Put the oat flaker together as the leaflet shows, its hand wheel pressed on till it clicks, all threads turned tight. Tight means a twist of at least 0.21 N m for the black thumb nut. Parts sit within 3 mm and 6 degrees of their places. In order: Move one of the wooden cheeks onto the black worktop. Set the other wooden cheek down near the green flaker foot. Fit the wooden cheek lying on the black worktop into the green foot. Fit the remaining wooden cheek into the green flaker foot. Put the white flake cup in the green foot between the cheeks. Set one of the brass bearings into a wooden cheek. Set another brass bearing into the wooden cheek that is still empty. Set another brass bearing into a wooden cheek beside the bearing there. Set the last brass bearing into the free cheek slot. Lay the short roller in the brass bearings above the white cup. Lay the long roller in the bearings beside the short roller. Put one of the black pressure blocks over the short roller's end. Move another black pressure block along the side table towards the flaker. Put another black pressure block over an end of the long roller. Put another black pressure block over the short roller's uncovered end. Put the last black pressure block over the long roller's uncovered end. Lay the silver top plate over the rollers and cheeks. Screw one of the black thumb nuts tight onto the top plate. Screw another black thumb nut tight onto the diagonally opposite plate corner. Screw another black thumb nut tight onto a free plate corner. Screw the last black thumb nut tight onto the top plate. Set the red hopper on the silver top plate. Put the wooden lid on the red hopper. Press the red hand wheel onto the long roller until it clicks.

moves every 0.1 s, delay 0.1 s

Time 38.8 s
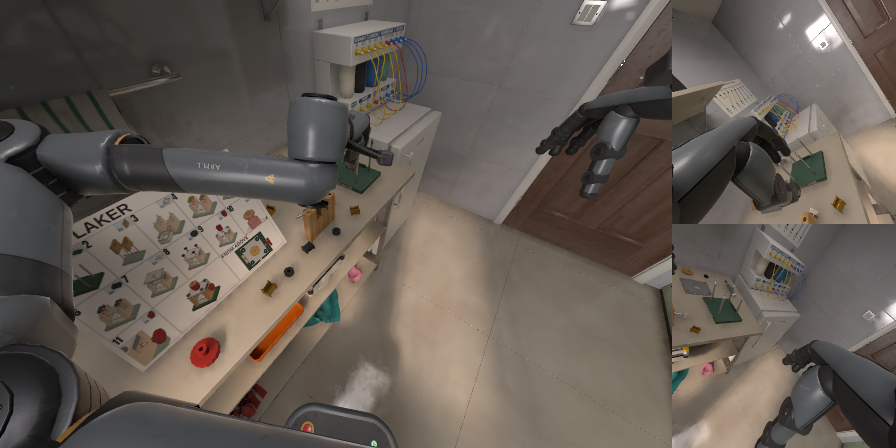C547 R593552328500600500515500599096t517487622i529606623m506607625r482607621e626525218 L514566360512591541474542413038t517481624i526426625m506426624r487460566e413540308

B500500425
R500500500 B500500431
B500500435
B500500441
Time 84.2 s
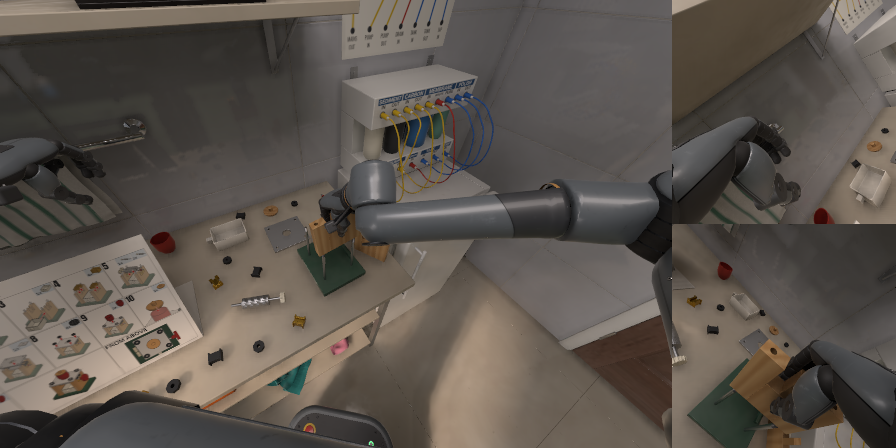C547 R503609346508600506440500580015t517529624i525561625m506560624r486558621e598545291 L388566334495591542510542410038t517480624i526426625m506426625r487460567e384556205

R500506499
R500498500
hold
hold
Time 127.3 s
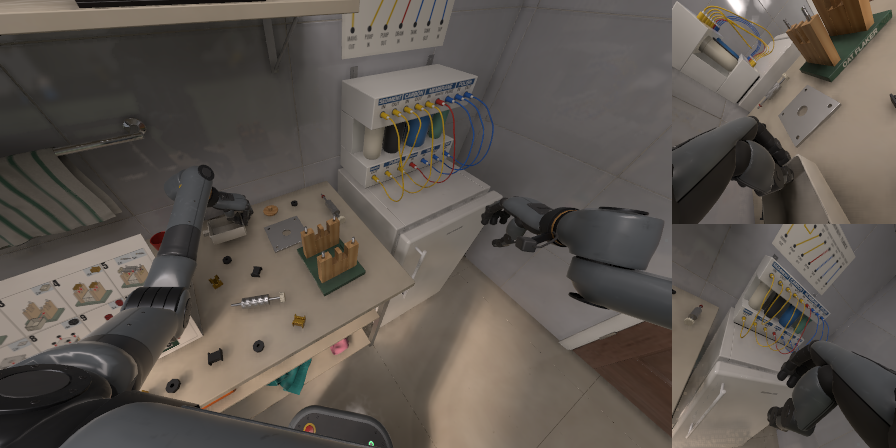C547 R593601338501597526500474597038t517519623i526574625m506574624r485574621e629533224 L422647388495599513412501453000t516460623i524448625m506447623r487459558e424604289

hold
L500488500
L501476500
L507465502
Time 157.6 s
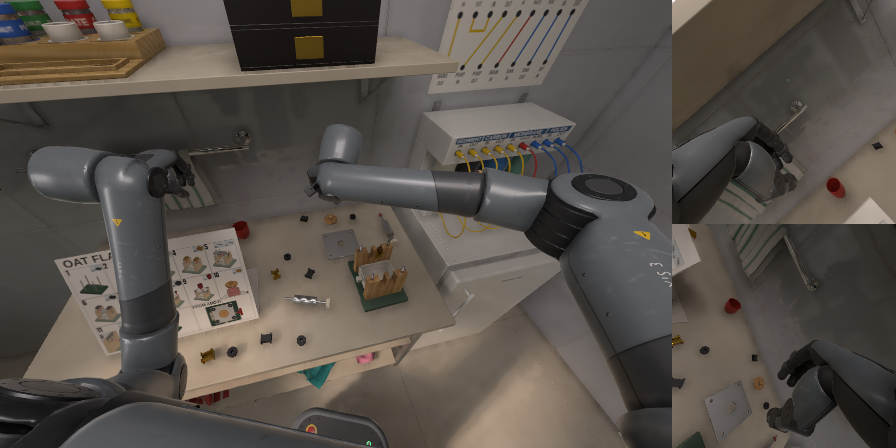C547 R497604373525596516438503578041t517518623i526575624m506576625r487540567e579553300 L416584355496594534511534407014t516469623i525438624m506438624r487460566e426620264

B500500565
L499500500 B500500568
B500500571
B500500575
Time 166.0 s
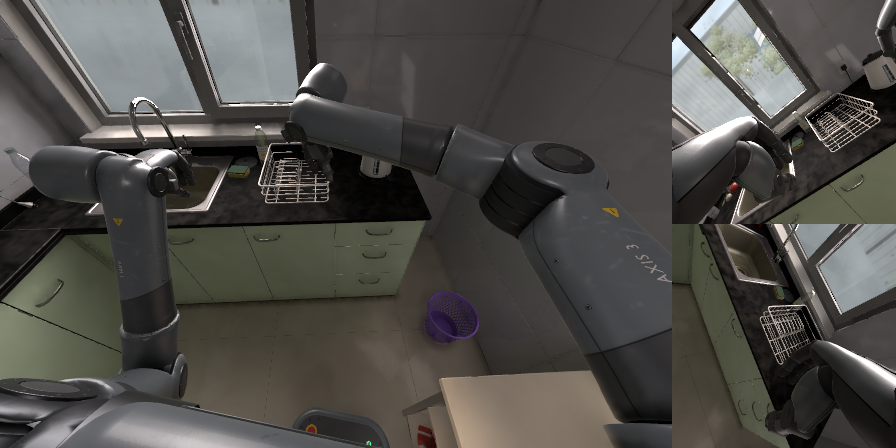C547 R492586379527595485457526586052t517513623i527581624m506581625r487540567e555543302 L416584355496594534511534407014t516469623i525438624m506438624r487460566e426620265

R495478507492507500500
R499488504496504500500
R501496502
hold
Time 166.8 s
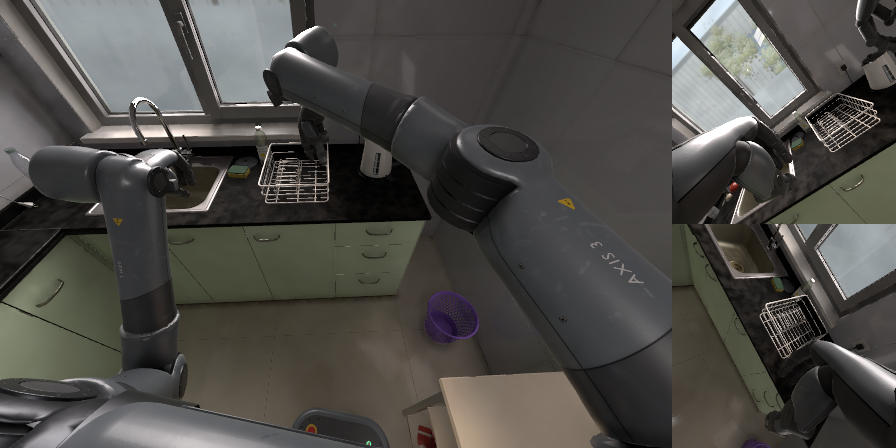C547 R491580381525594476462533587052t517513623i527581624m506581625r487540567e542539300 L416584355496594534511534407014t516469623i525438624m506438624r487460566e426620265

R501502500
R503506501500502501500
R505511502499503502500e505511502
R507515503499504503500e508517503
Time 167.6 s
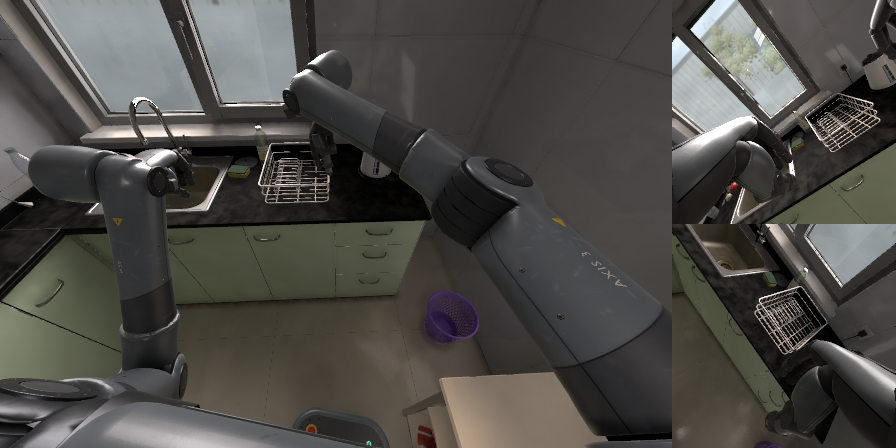C547 R497591383513595472472531591052t517513623i527581624m506581625r487540567e549552302 L416584355496594534511534407014t516469623i525438624m506438624r487460566e426619265

R536525511501516508500e520541498
R547528513501520508500e522544494
R559530512501524507500e522546490
R572534510501528506500e523547486
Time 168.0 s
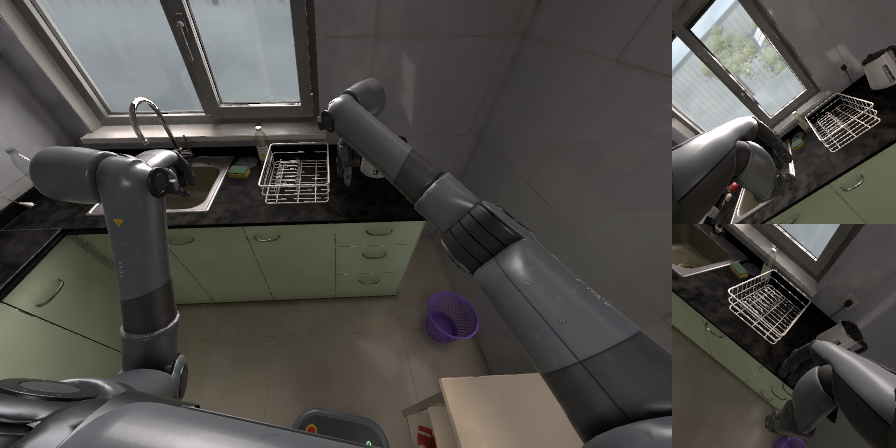C547 R515602389493596472496528596052t517513623i527581624m506581625r487540567e559571300 L416584355496594534511534407014t516469623i525438624m506438624r487460566e426620265

R586537505501531504500e523547481
R600542496500535502500e523548476
R612547484499538500500e522548470
R621551469498540497500e520546466
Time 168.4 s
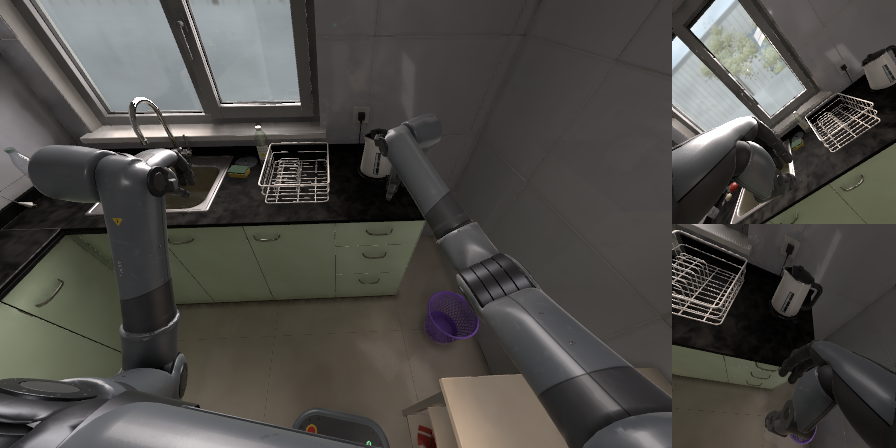C547 R557620388476595481543528586052t517513623i527581624m506581625r487540567e569591290 L416584355496594534511534407014t516469623i525438624m506438624r487460566e426619265

R624552453496541494500e518542462
R625551435495541491500e517539459
R619546421493540489500e515534458
R610539410492538487500e513529458
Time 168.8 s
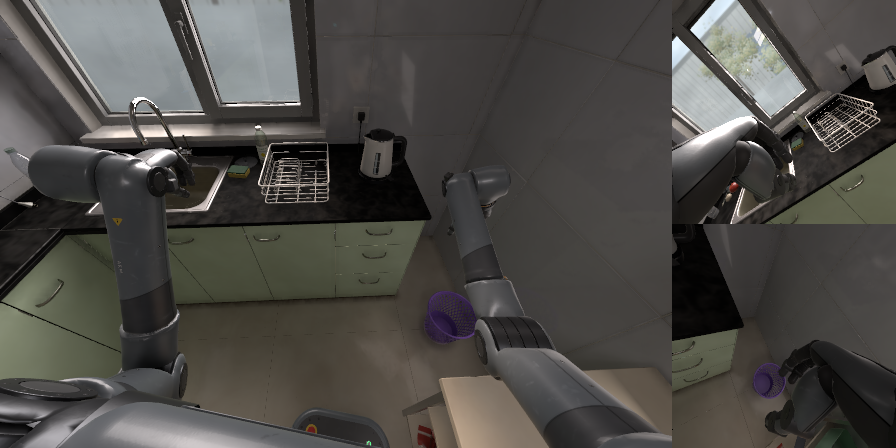C547 R610642363477597489587526543052t517513623i527581624m506581625r487540567e576608272 L416584355496594534511534407014t516469623i525438624m506438624r487460566e426619265

R599531402491535486500e511525459
R583521402490532486500e509520462
R568514406490528486500e507515465
R553507416490523487500e505512469
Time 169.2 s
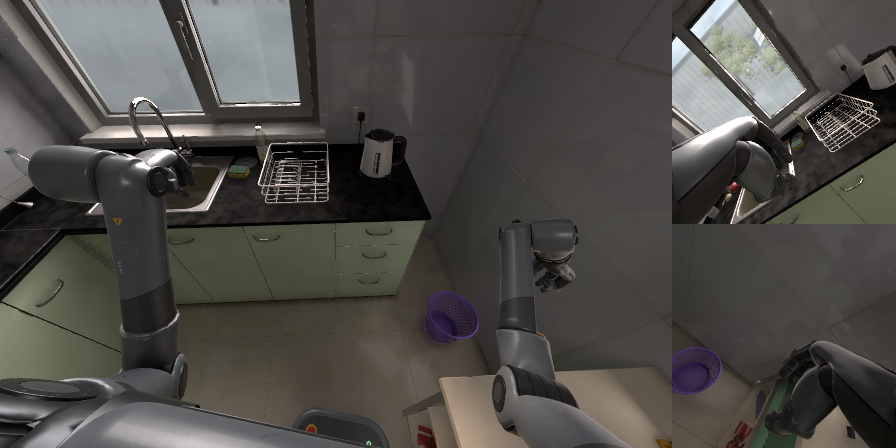C547 R649652321490598485599509493052t517513623i527581624m506581625r487540567e580618255 L416584355496594534511534407014t516469623i525438624m506438624r487460566e426619265

R540502428491519489500e504509475
R528499444493515491500e502506480
R518499463495509493500e501503487
R509499482497504496500
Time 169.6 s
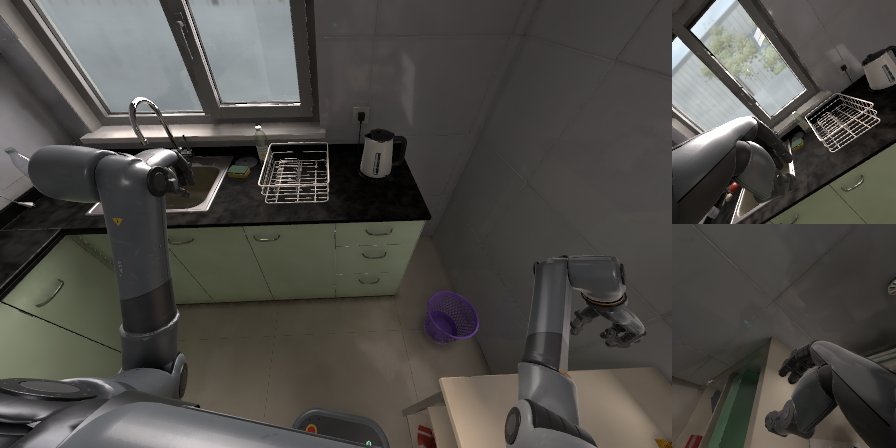C547 R663653295498597476595494470052t517513623i527581624m506581625r487540567e582621246 L416584355496594534511534407014t516469623i525438624m506438624r487460566e426620265

R502499495
hold
hold
hold
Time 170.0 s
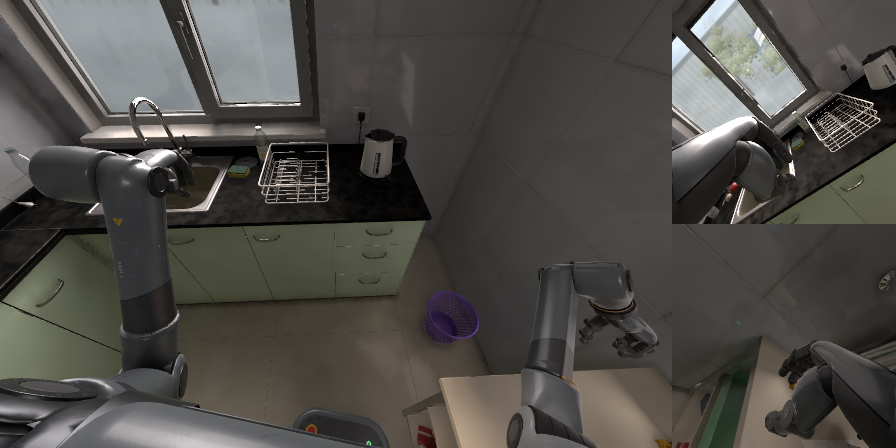C547 R664653293499597475595493469052t517513623i527581624m506581625r487540567e582621246 L416584355496594534511534407014t516469623i525438624m506438624r487460566e426620265

hold
R502507493498502499500
R505515483496504499500
R508523472494507498500
R511528466493508497500
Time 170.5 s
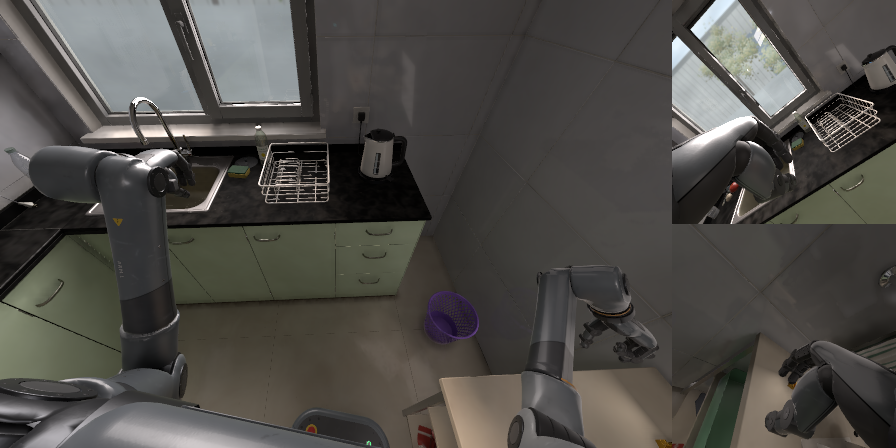C547 R665657288499596471594490466052t517513623i527581624m506581625r487540567e582621243 L416584355496594534511534407014t516469623i525438624m506438624r487460566e426620265

R512527463493506498500
R512522464495503500500
R512512469498497502500
R512503474501492503500
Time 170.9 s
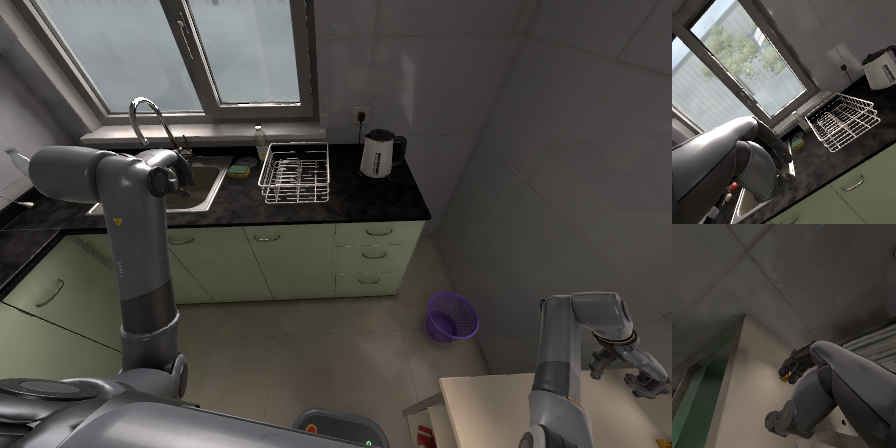C547 R670667273499593463591486461052t517513623i527581624m506581625r487540567e583622237 L416584355496594534511534407014t516469623i525438624m506438624r487460566e426620265

R513497476503490504500
R512497476504490504500
R512497476504490504500
R512497477503490504500
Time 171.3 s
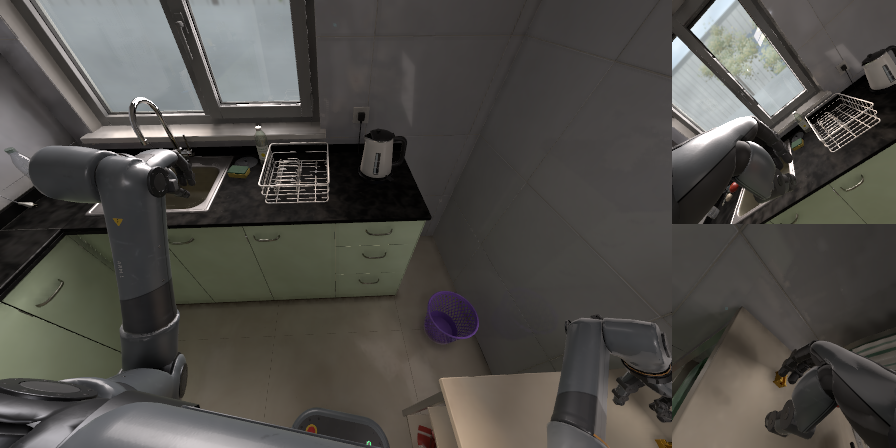C547 R676667263498594467596492474052t517513623i527581624m506581625r487540567e583623226 L416584355496594534511534407014t516469623i525438624m506438624r487460566e426620265

R513497477503490504500
R512497478504490504500
R510498481503492504500
R507498487502494503500
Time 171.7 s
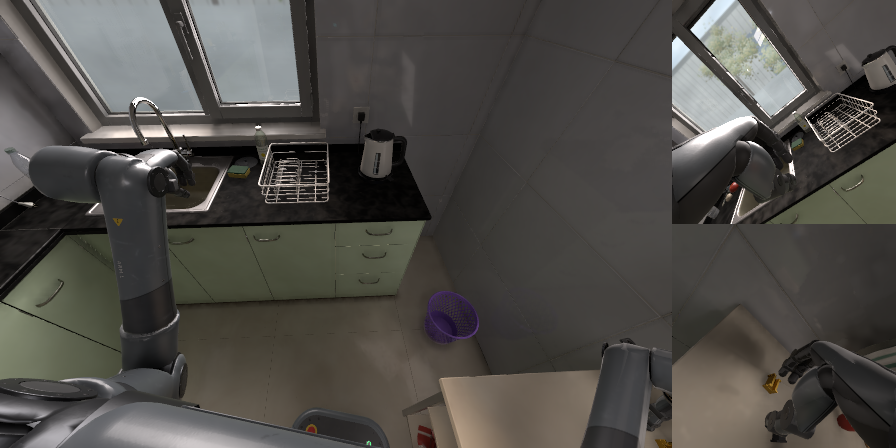C547 R682665252497596472599500490052t517513623i527581624m506581625r487540567e584623218 L416584355496594534511534407014t516469623i525438624m506438624r487460566e426620265

R504499494
hold
hold
hold
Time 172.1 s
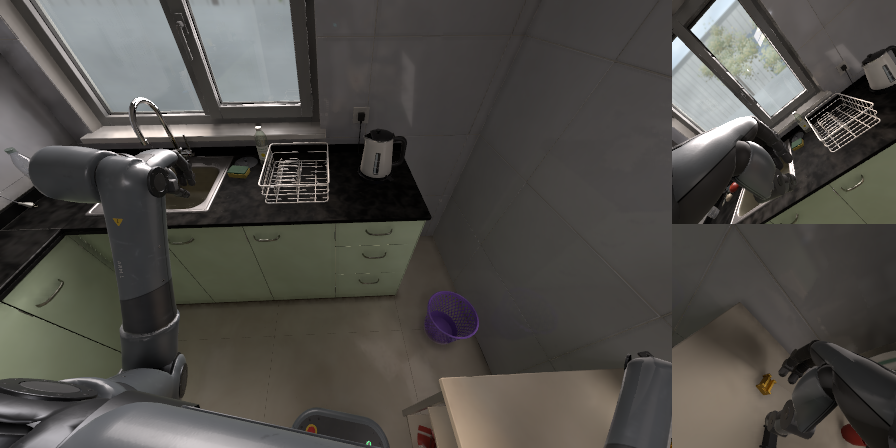C547 R683665251496596472600501492052t517513623i527581624m506581625r487540567e585622217 L416584355496594534511534407014t516469623i525438624m506438624r487460566e426620265

hold
R512508496500501500500t500507500i500495500m500495500
R523516493500503500500
R523522494501503499500i500495500m500495500
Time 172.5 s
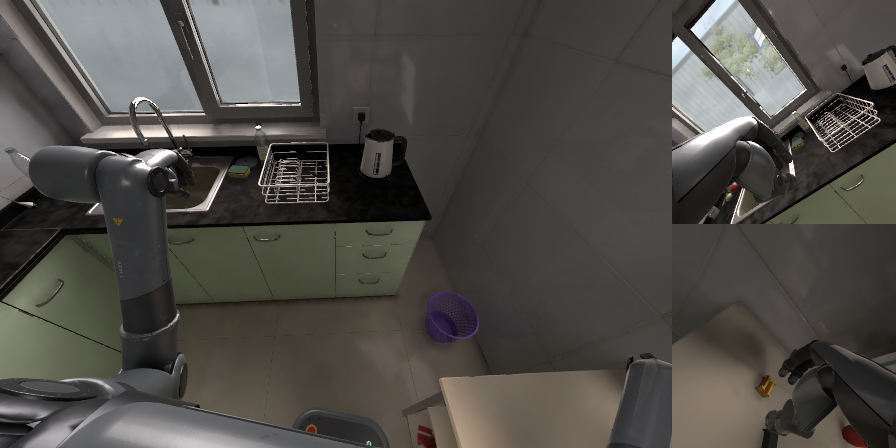C547 R688668249496596472599502490044t517517624i526578624m506577625r487540567e588621219 L416584355496594534511534407014t516469623i525438624m506438624r487460566e426620265

R517524497501502499500t500504500i500496500m500495500
R508525498t500503500i500496500m500495500
R502523500t500503500i500496500m500495500
R499514500t500503500i500496500m500495500
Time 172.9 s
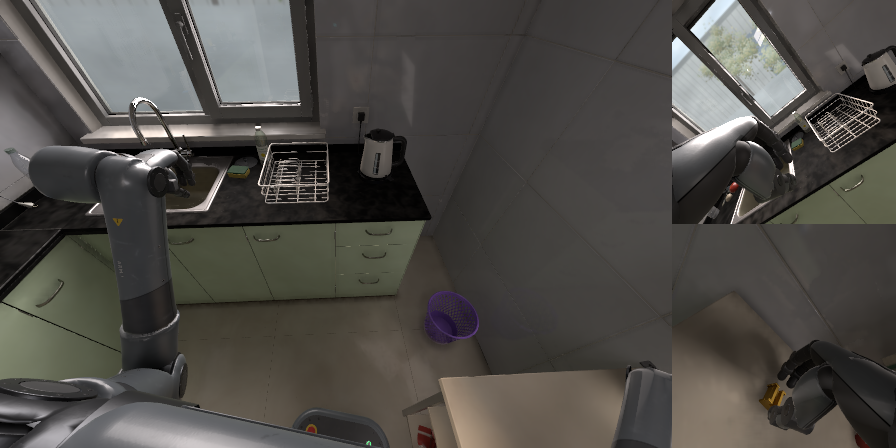C547 R692679249496596473599501488034t517521624i526573624m506572625r487540567e591620222 L416584355496594534511534407014t516469623i525438624m506438624r487460566e426620265

Rt500504500i500496500m500495500
Rt500504500i500496500m500495500
Rt500504500i500496500m500495500
Rt500499500i500496500m500499500
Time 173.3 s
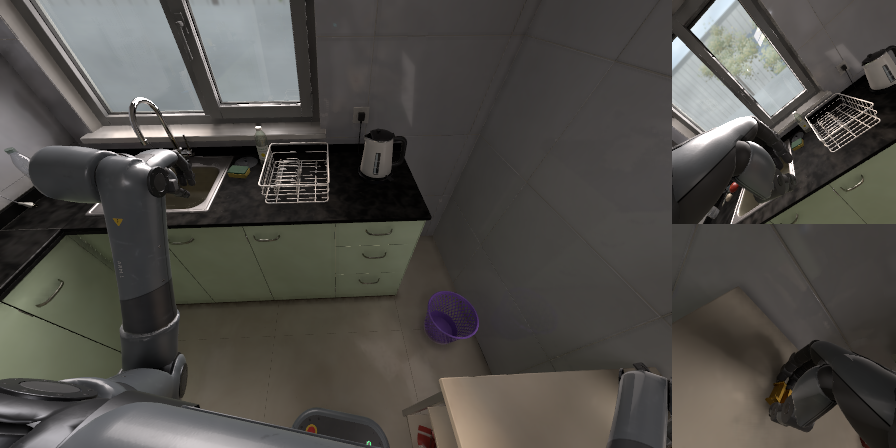C547 R692680249496596473599501488027t517524624i525568625m506567625r487540567e591620222 L416584355496594534511534407014t516469623i525438624m506438624r487460566e426620265

Rt500504499i500499500m500497499
Rt501516496i500495499m500493497r500500498
Rt503527492i499490497m500488495r500500497
Rt503528490i499487496m500487494
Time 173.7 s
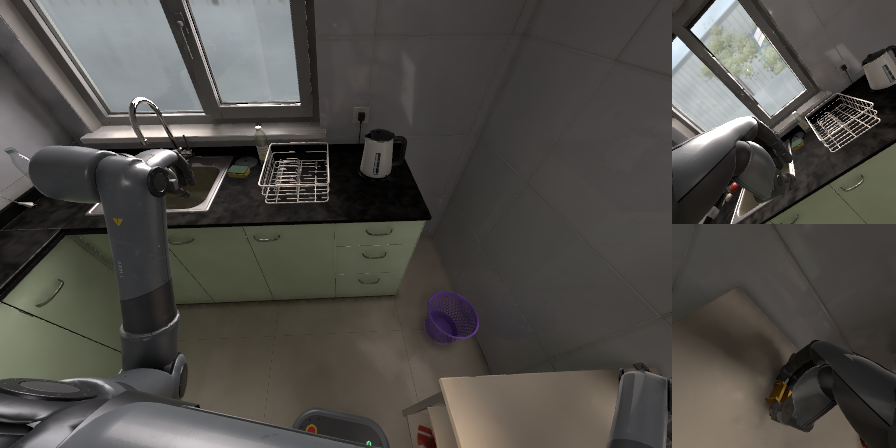C547 R692680249496596473599501488023t517527623i525568625m506566625r487540565e591620222 L416584355496594534511534407014t516469623i525438624m506438624r487460566e426620265

Rt503528491i499486496m500485494r500500497
Ri499486496r500500497
hold
Rt503527490r500500497
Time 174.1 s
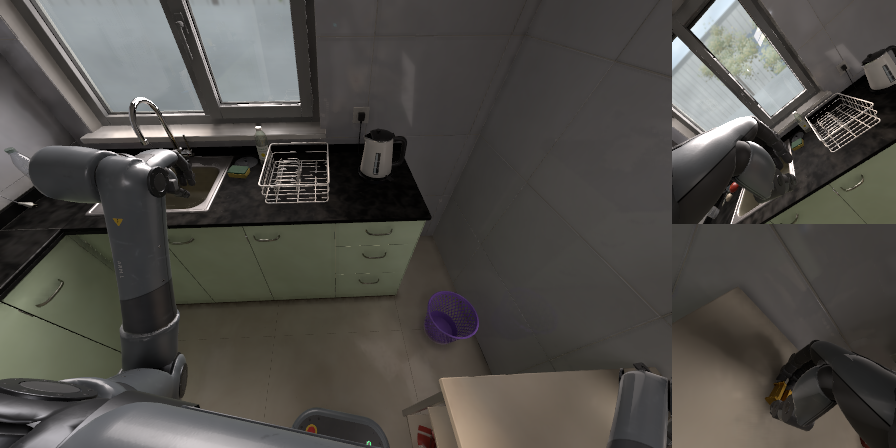C547 R692680249496596473599501488022t517527623i525567624m506565624r487540561e591620222 L416584355496594534511534407014t516469623i525438624m506438624r487460566e426620265

R500499500
R499490501
R497479503500498500500r500501498
R489470510500491500500e493502487
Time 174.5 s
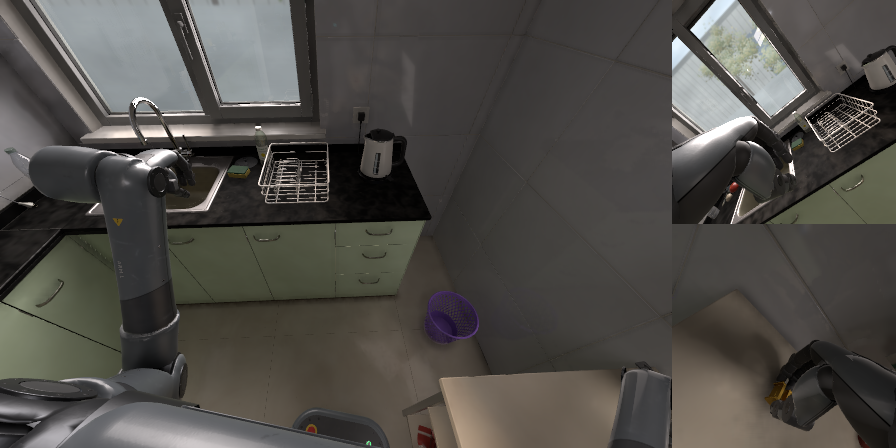C547 R691676249496596473599501490022t517528623i525567624m506565624r487541559e590620221 L416584355496594534511534407014t516469623i525438624m506438624r487460566e426620265

R481465518500485500500e488504483
R477463522500483500500r500501498e487504484
R476463523500483501500
R476464524500482501500
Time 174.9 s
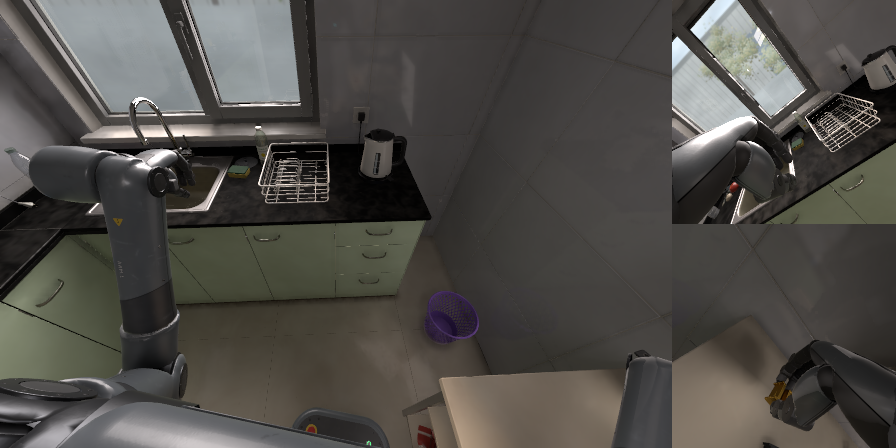C547 R683660258503596473599501513022t517528623i525567624m506565624r487542557e585622214 L416584355496594534511534407014t516469623i525438624m506438624r487460566e426620265

R477464524500482501500
R477465523500482501500
R477464523500482500500
R476464523500482500500
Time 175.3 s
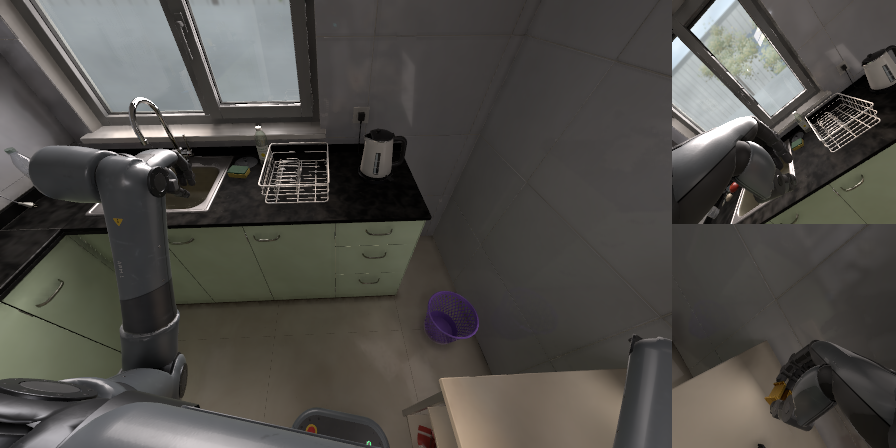C547 R673645268510596475592500539022t517528623i525567624m506565624r486542556e583622210 L416584355496594534511534407014t516469623i525438624m506438624r487460566e426620265

R477464523500482501500
R477464523500482501500
R477464523500482501500e512495499
R477463523500482500500
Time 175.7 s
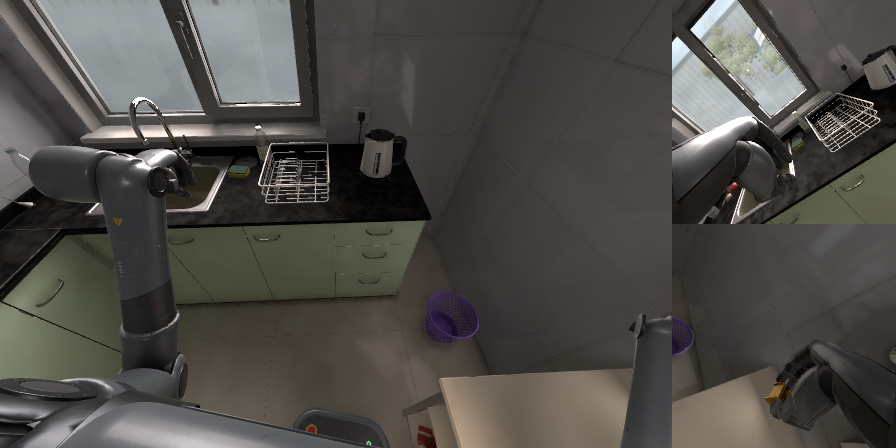C547 R663630277516596478578501562022t517528623i525567624m506565624r486542556e586620209 L416584355496594534511534407014t516469623i525438624m506438624r487460566e426620265

R477463523500482500500
R477464523500482501500
R478464523500483501500
R478464523500483500500
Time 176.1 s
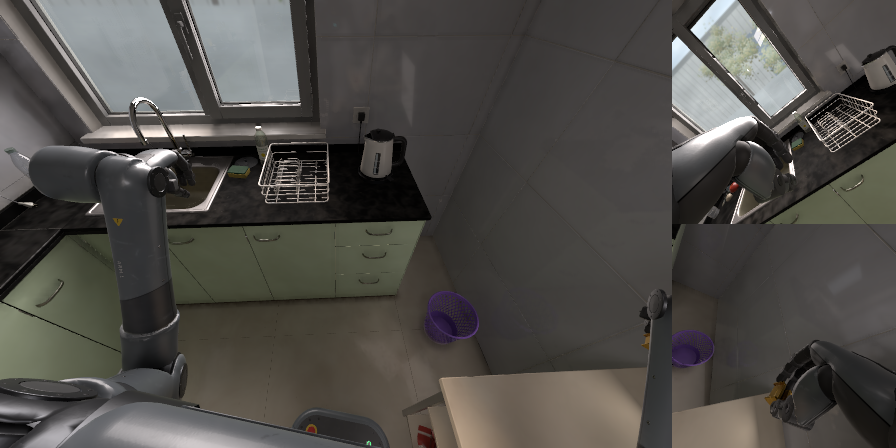C547 R653614287522596483559501581022t517528623i525567624m506565624r486542556e593618213 L416584355496594534511534407014t516469623i525438624m506438624r487460566e426620265

R478465522500483500500
R482471517500486501500
R487479512500490501500
R493489506
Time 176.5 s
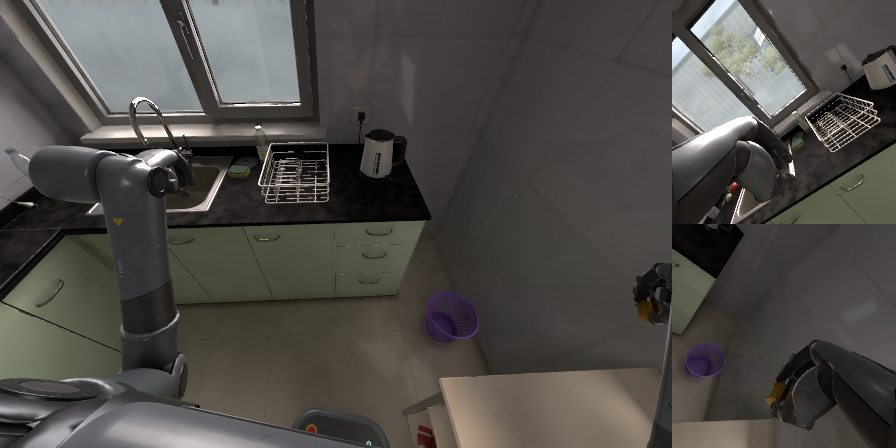C547 R645602295525596487541501591022t517528623i525567624m506565624r486542556e599615219 L416584355496594534511534407014t516469623i525438624m506438624r487460566e426620265

R498496502501498500500
hold
hold
hold
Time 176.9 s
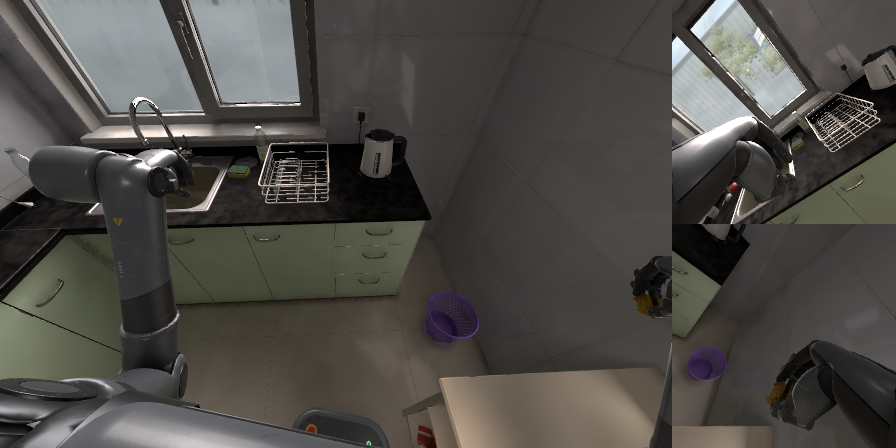C547 R645601295525596489539501592022t517528623i525567624m506565624r486542556e599615220 L416584355496594534511534407014t516469623i525438624m506438624r487460566e426620265

B495500502
B487500506
B477500511
B468499516
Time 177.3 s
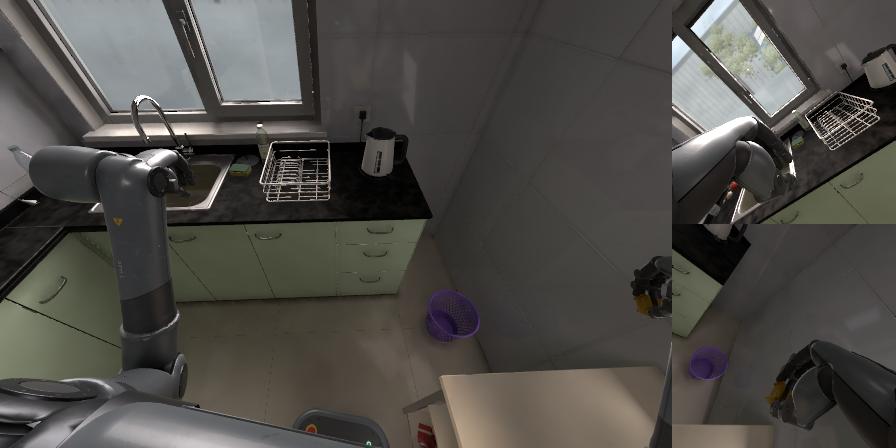C547 R645602295525596488540501592022t517528623i525567624m506565624r486542556e599615218 L416585355496594533511534406014t516469623i525438624m506438624r487460566e425619263

B459499520
R498498497500500500500 B452499523
L499499498 B445499524
B440498527
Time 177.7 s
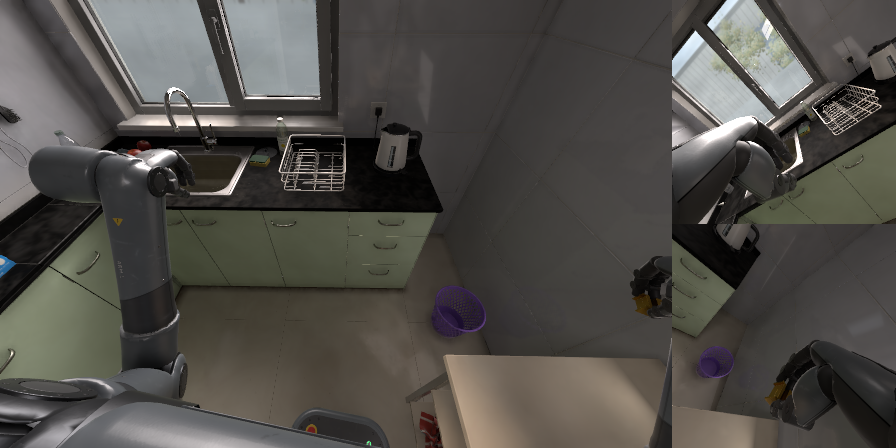C547 R645601295525596488540501592022t517528623i525567624m506565624r486542556e599615219 L416584355496594534511534407014t516469623i525438624m506438624r487460566e426619264

B435498529
B432498530
B430498530
R500499499 B431498531
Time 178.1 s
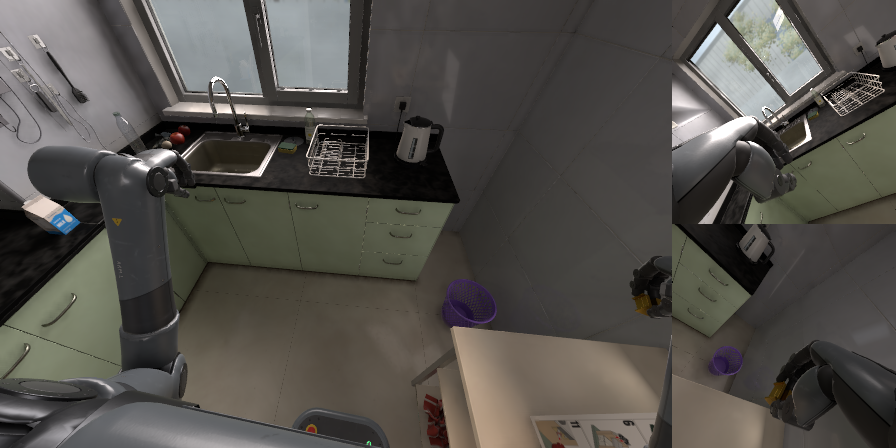C547 R645601296525596488540501592022t517528623i525567624m506565624r486542556e600615220 L416584355496594534511534407014t516469623i525438624m506438624r487460566e426619265

Ri499485496m500487495r500501500 B432498531
B434498530
B438498528
B443499525
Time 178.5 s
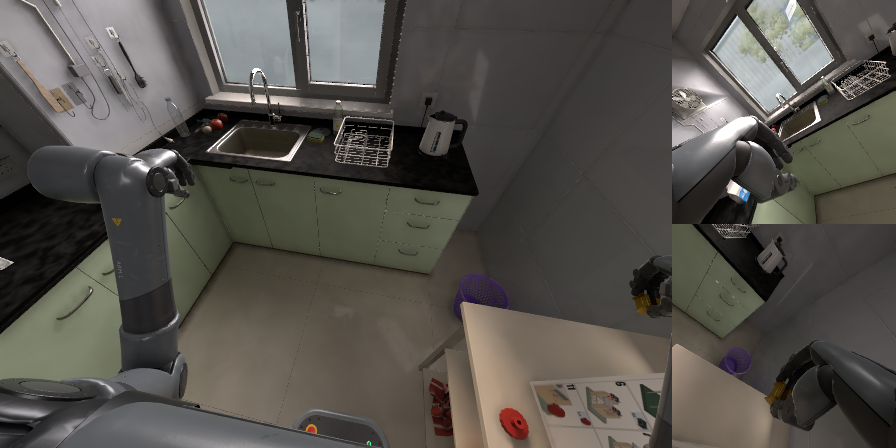C547 R645601296525596488540501592022t517528623i525567625m506565625r486543556e600615220 L416584355496594534511534407014t516469623i525438624m506438624r487460566e426620265

B449499521
B456499519
L501501502 B465499517
R501501502 L501502503 B473499512
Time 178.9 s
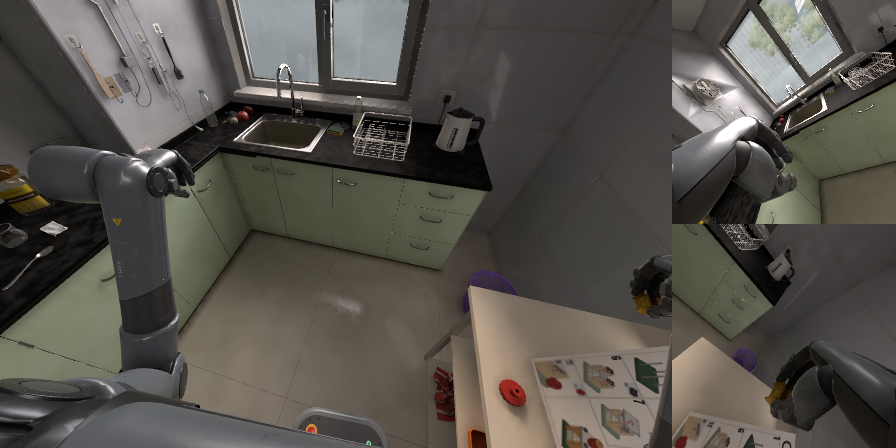C547 R645601296525596489540501592022t517528623i525567625m506565625r486543556e599615221 L416584355496594534511535407014t516469623i525438624m506438624r487460566e426620266

L501502504 B482500507
B492500502
R501501502 B499500498
B501500493
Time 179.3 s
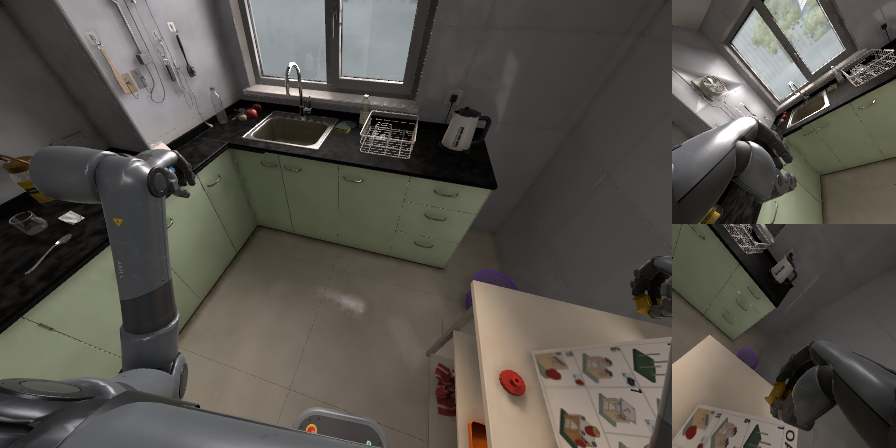C547 R645601296525596488540501592022t517528623i525567625m506565625r486543556e599615221 L416584355496594534511534407014t516469623i525438624m506438624r487460566e426620265

B500500486
B500500479
R500498496 L500498497 B500500472
R501499497 B500500467
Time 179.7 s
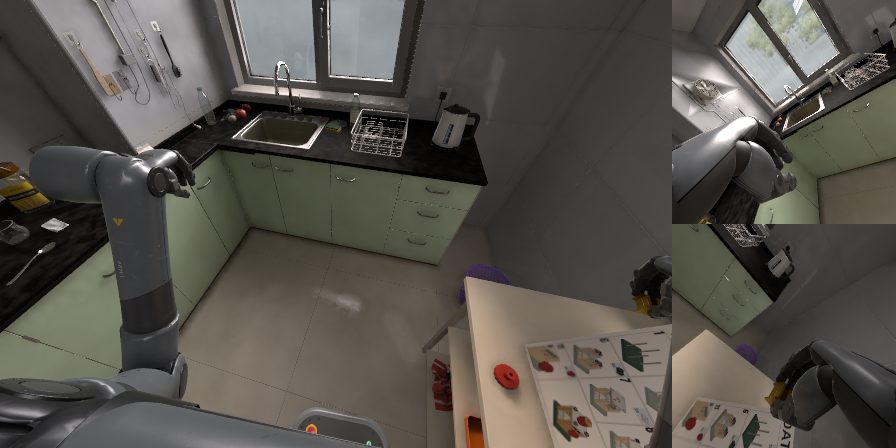C547 R645601295525596488540501592022t517528623i525567625m506565625r486543556e600615220 L416584355496594534511534407014t516469623i525438624m506438624r487460566e426620265

L502500501 B500500461
Rt504526491i499485495 B500500456
B500500450
B500500445
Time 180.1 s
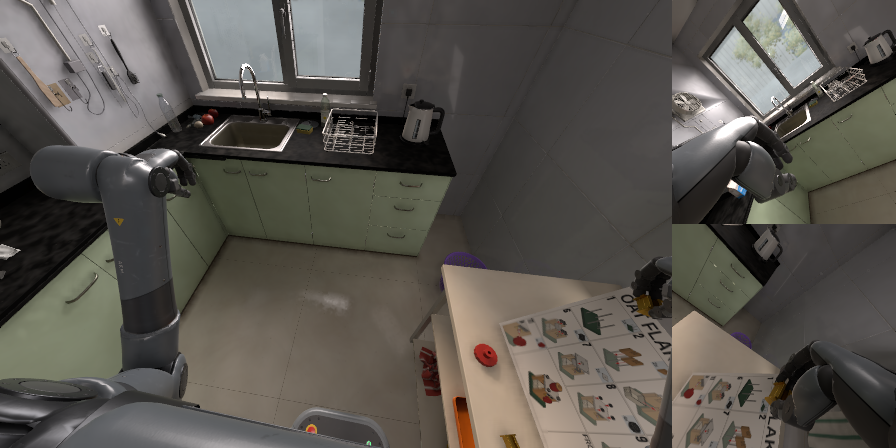C547 R645601295525596488540501592022t517528623i525567625m506565625r486543556e599615219 L417584355496594534511534407014t516469623i525438624m506438624r487460566e426619264

R500499498 B500500440
B500500435
L501500501 B500500430
R500500500 B500500427
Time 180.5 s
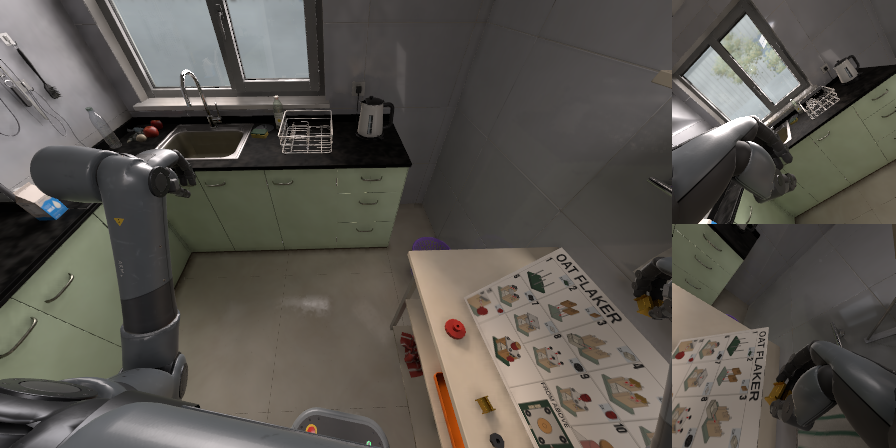C547 R645601295525596488540501592022t517528623i525567625m506565625r486543556e599615220 L417584355496594534511534407014t516469623i525438624m506438624r487460566e426620265

B500500424
R501500499 B500500422
B500500418
B500500416
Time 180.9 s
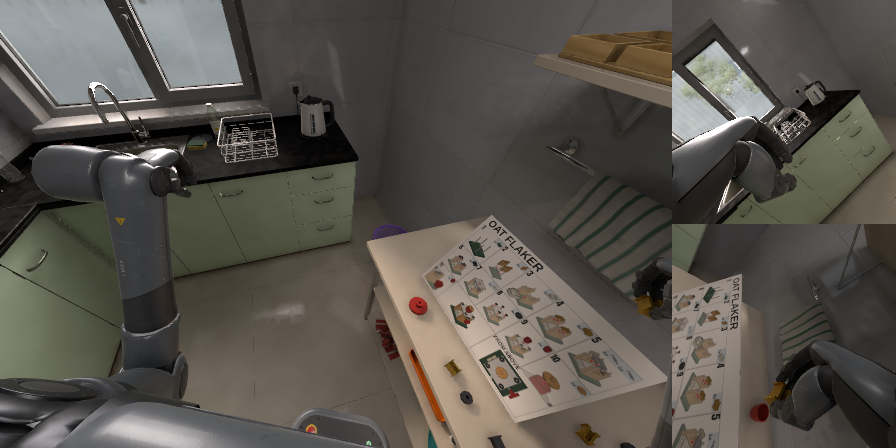C547 R645601295525596488540501592022t517528623i525567625m506565625r486543556e599615219 L417584355496594534511534407014t516469623i525438624m506438624r487460566e426619265

B500500414
B500499413
B500499414
R499499499 B499499413
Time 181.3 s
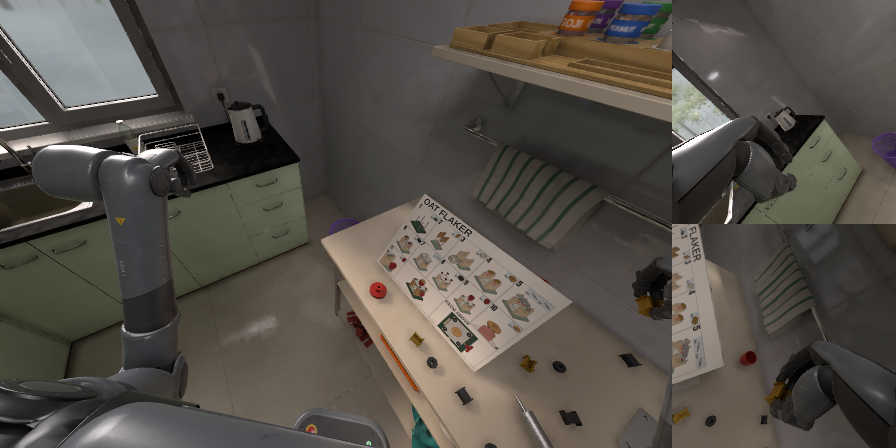C547 R645601295525596488540501592022t517528623i525567625m506565625r486543556e599615222 L417584355496594534511534407014t516469623i525438624m506438624r487460566e424619262

B499499413
B500499414
B500499416
B500499417
